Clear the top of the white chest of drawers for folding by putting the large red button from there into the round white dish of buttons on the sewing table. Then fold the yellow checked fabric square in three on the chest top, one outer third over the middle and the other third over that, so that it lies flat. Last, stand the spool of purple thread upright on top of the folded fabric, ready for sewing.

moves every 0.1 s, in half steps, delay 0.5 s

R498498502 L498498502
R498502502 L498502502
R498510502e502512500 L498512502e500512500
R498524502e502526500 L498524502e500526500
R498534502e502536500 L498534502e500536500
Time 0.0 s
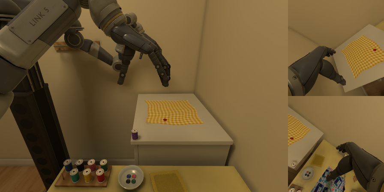C522 R501524340500600500600500499096t515488623i521606624m504606625r487607622l472604602e427521303 L511524467500600500400500501096t515512623i521394624m504394625r487393622l472396602e455537497

R498542502e500544502 L498544502e498544500
R498550502e498548502 L498550502e496550499
R498548502e500548502 L498548502e498548500
R498544500e500546502 L498544500e498546500
R498538500e502540500 L498540500e500540500
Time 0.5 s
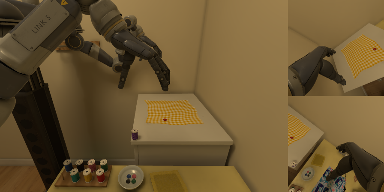C522 R501528340500600500600500499096t515488623i521606624m504606625r487607622l472604602e427524303 L510528467500600500400500501096t515512623i521394624m504394625r487393622l472396602e455540497

R498538502e502538500 L498538502e500540500
R498536502e502538500 L498536502e502538500
R498536502e502540500 L496538501e502540500
R498540502e502542500 L496542501e500544500
R498542502e502544500 L498542502e500544500
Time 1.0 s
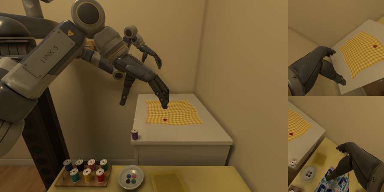C522 R501541340500600500600500499096t515488623i521606624m504606625r487607622l472604602e426537303 L511541467500600500400500501096t515512623i521394624m504394625r487393622l472396602e454553497

R498542502e502544500 L500540502e500542500
R498540502e502542500 L498540502e500540500
R498538502e502540500 L498538500e500540500
R498536500e502538500 L498538500e500540498
R498536500e502538500 L498536502e502538498
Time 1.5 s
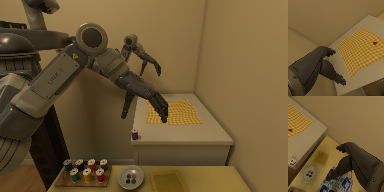C522 R501551340500600500600500499096t515488623i521606624m504606625r487607622l472604602e426548303 L510551467500600500400500501096t515512623i521394624m504394625r487393622l472396602e454564497

R498530502e504534499 L498530502e506534501
R498518502e506522499 L498518502e508522501
hold
hold
hold
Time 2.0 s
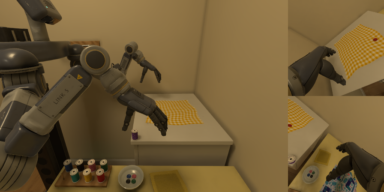C522 R501563340500600500600500499096t515488623i521606624m504606625r487607622l472604602e426559303 L511563467500600500400500501096t515512623i521394624m504394625r487393622l472396602e454575497

hold
hold
hold
Ri499500500m500491500r500498500
Ri497500500m500470494r500475500l501490505
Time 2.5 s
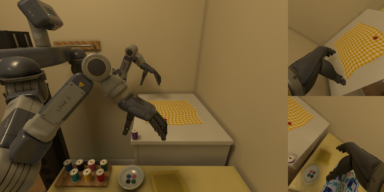C522 R501566340500600500600500499096t515488623i521606624m504606625r487607622l472604602e427564303 L510566467500600500400500501096t515512623i521394624m504394625r487393622l472396602e455580497

Ri495500500m501447474r501445484l504460505
Ri495500500m502449453r502440459l507438484
Rm502469457r503461446l506447457
Rm501490474r502486464l503474456
Rl500497472
Rr500500498l500500492
Rr500500496l500501496
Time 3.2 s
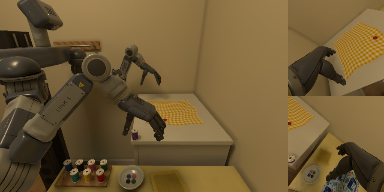C522 R501567340500600500600500499093t515488623i519606624m504586623r487592622l472599605e427564303 L511567467500600500400500501096t515512623i521394624m504394625r487393622l472396602e455580497

hold
Rr500500498
Rr500500499
R500500508t500508502i500486502
R506504522500502500500t500512501i500483498
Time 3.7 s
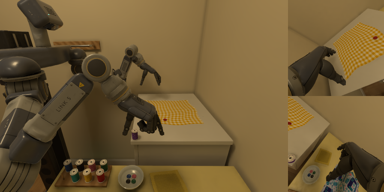C522 R501567340500600500600500499072t515488623i515605624m506544575r490540570l478539562e427564303 L511567467500600500400500501096t515512623i521394624m504394625r487393622l472396602e455580497

R514510543t500511501i500485496
R522514565500504500500t500510499i500488487
R529518583500506500500t500509494i501488485
R533520592498506498500t500512487i501489488e562490540
R535520596498506498500t500512483i501490494e563488545
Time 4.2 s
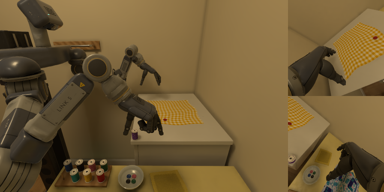C522 R501567340500600500600500499069t515489623i515602624m506544575r490540566l478539560e427564303 L510567467500600500400500501096t515512623i521394624m504394625r487393622l472396602e455580497

R535520596500506500500t501510487i501493499e565488553
R535522596500506500500t501512493e564490561
R535522596500506498500t500502500i500498499m500500499l501500499e559494566
R535522596500508498500t500507498i501491496m500500497r500501498l501500498e554490567
R535522596500508500500t500502500i500499500m501500500r500501500l501500500
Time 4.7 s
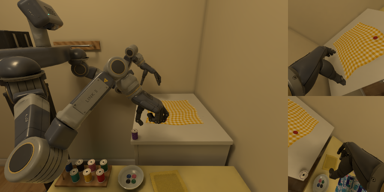C522 R508571358500600500600500494036t516508619i516577609m506544575r490540566l478539560e439563310 L511567467500600500400500501096t515512623i521394624m504394625r487393622l472396602e455580497

R533520594500506500500m500500501
R533522592500506498500t501500500i500502502m500500501r500500501l500500501 L498500500
R529530581500506498500t501501500i500502501
R522542565500506498500i500501500
R516550544t500501500e507514538
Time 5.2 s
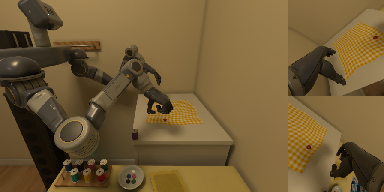C522 R520578387500600500599500487017t516522607i518566606m506544573r490540565l479539559e456560327 L511567467500600500400500501096t515512623i521394624m504394625r487393622l472396602e455580497

R509550526502504498500e501514518
R502538511e498514510
hold
R498502500
R498498500500500500500
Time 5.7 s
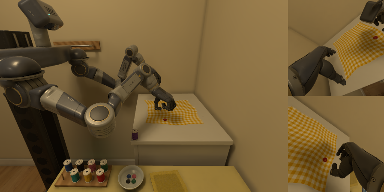C522 R527586408500600499598500482017t517524607i517569608m506544574r490541566l479539560e465560347 L511567467500600500400500501096t515512623i521394624m504394625r487393622l472396602e455580497

hold
hold
hold
hold
R496498497
hold
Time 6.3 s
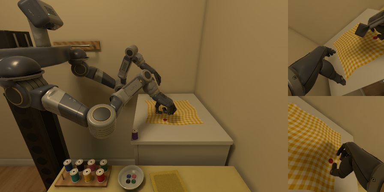C522 R529594411500600500598500480016t517525606i517569608m506544574r490541566l479539560e465562350 L511567467500600500400500501096t515512623i521394624m504394625r487393622l472396602e455580497

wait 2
R496514501
R496528501
R496530501
R498524500
R498520500
R498518498
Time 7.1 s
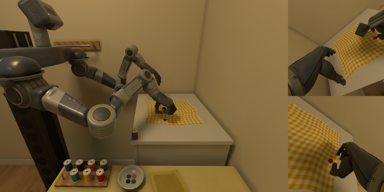C522 R529594411500600500598500480016t517525606i517569608m506544574r490541566l479539560e465562349 L511567467500600500400500501096t515512623i521394624m504394625r487393622l472396602e455580497

R498516498
R498516500
hold
R496504499
hold
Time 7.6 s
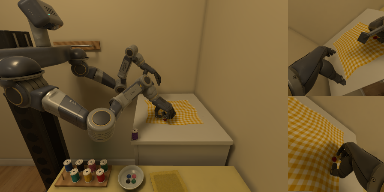C522 R528601412500600500598500480016t517525606i517569608m506544574r490541566l479539560e464566349 L511567467500600500400500501096t515512623i521394624m504394625r487393622l472396602e455580497

hold
R496500499t500505500i500496501
R496498499
R498498500
Ri500495500
Rm500500501
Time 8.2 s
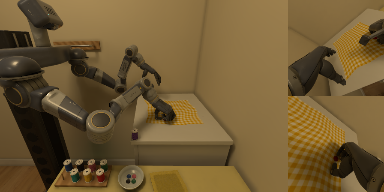C522 R528603412500600500598500480016t517525606i517569607m506544574r490541566l479539560e463568349 L510567467500600500400500501096t515512623i521394624m504394625r487393622l472396602e455580497

Rt501501500i501495500
Rt500498500i500499500
Rt501502499i501497499m500500499r500500499l500500499
Rt500504499i500496498m500500497r500500497l500500497
hold
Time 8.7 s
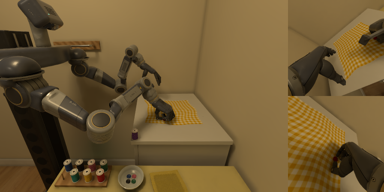C522 R528603412500600500598500480008t517530606i518564608m506543574r490541566l479539560e463567349 L511567467500600500400500501096t515512623i521394624m504394625r487393622l472396602e455580497

Rm500500497r500500497
Rm500500497r500500497l501501498
R498498500m500500497l501501498
R498490498m500500497r500500497l500501498
R498480498m500500497r500500497l500500498
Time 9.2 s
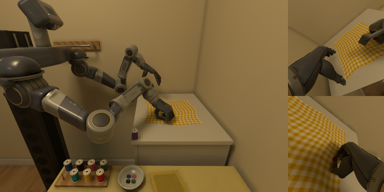C522 R528603412500600500598500480007t518530606i518562608m506543572r490540564l479539558e463567349 L511567467500600500400500501096t515512623i521394624m504394625r487393622l472396602e455580497

R496470497t500501499i500497499r499501498l500500498
R493460495m500501499l500500499e507478495
R490438486m500501501r499501501e508470489
R485422473l500500501e508462481
R471430450500502500500
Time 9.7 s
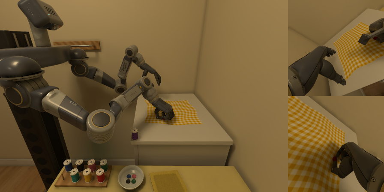C522 R528602411500600500598500480007t518530607i518562608m506543568r491540561l479540555e463567349 L511567467500600500400500501096t515512623i521394624m504394625r487393622l472396602e455580497

R457452427
R448476411
R445494406
R445500406500502502500t500503499i500496499e448522423
R445500406i501496499e441520426
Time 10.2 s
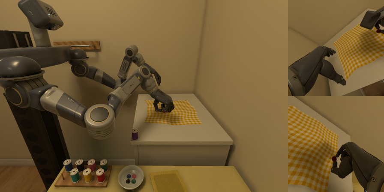C522 R526587407500600500598500480007t518531607i518561608m506544567r490541560l478540554e465561347 L511567467500600500400500501096t515512623i521394624m504394625r487393622l472396602e455580497

R445500406t500504498m500500499r500500499l501500499e434522430
R444500408500502500500i501495498m500500498r500501498e429520436
R444500408
R446502408
R448506411t500503499i500496498
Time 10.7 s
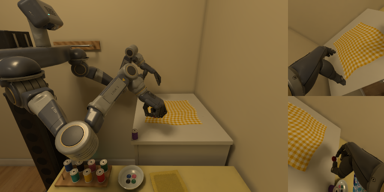C522 R512582383500600500598500478007t518531607i518561608m506544568r490541560l478540554e455564327 L511567467500600500400500501096t515512623i521394624m504394625r487393622l472396602e455580497

R451516415500502502500t500502499i501496498m500500501r500500501e409528464
R462536434m500500502r500499501l500500501
R474554456
R484568477
R492574488498502500500e448542517
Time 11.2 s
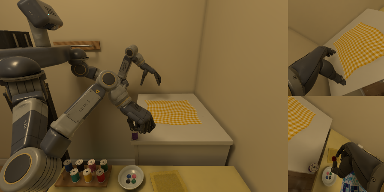C522 R499583360501600500597500477007t518531607i518561609m506544566r490542559l479541553e434571310 L511567467500600500400500501096t515512623i521394624m504394625r487393622l472396602e455580497

R495576495e453538520
R494574497e457538522
R496564497e466532520
R496548497e475522516
R498524500e486510508
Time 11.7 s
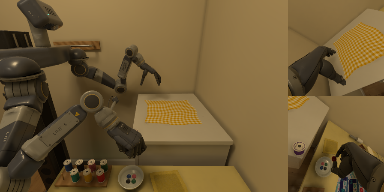C522 R490596344500600500597500477007t518531607i518561609m506544567r490541560l478540554e412582306 L511567467500600500400500501096t515512623i521394624m504394625r487393622l472396602e455580497

R498506502
hold
hold
hold
hold
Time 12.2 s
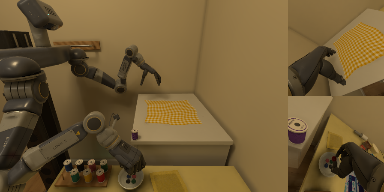C522 R489613343500600500597500476007t518531607i518561609m506544568r490541560l478540554e401591312 L511567467500600500400500501096t515512623i521394624m504394625r487393622l472396602e455580497

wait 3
R498516500
R498530500
R498532500
R498528500
R498526502
R498524500
hold
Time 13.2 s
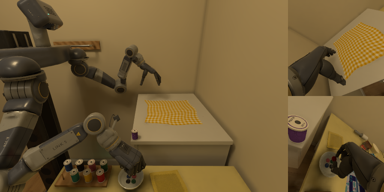C522 R489615343500600500597500476007t518531607i518561609m506544568r490541560l478540554e400591312 L511567467500600500400500501096t515512623i521394624m504394625r487393622l472396602e455580497

R498504502
hold
hold
R498498500i500497498r500500501
Rt500501500i500499500r500500501
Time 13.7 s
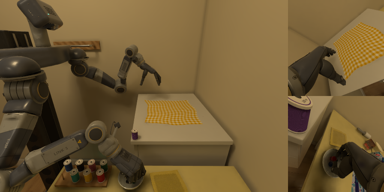C522 R489623343500600500597500476007t518531607i518561609m506544568r490541560l478540554e396595315 L511567467500600500400500501096t515512623i521394624m504394625r487393622l472396602e455580497

Rt500499500i500501500r500500499
Rt500497500i500502500r500500499
Rt500496500i500504500
Rt500497500i500505500m500499503r500500502l500500502
Rt500499500i500503500m500499505r500499504
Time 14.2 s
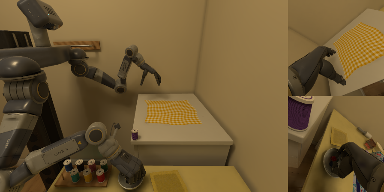C522 R489624343500600500597500476007t518531607i518561608m506544568r490541560l478540554e396595316 L511567467500600500400500501096t515512623i521394624m504394625r487393622l472396602e455580497

Rr500499504
R498496500i499501499r500500502l500500502
R498482500r500500501
R500466500m500500501r500500501
R500454502i500499500r500500502e524482482
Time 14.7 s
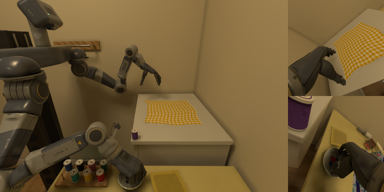C522 R489623343500600500597500476012t518527607i518565609m506544568r490541560l478540555e395595316 L511567467500600500400500501096t515512623i521394624m504394625r487393622l472396602e455580497

R498450502i500499500m500500501r500500502l501500501e525478478
R498454502m500500501
R498464502
R498480502l500499501
hold
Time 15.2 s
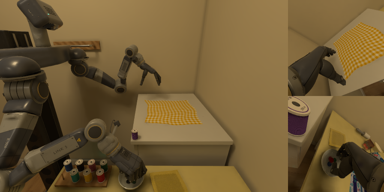C522 R489619343500600500597500476013t518527607i517567608m506543573r490540564l478540558e397594315 L511567467500600500400500501096t515512623i521394624m504394625r487393622l472396602e455580497

R498498500
hold
hold
Rt500498504i499504506m500500505r500500501
Rt500488513i498516515m499502520r500497512l501498505
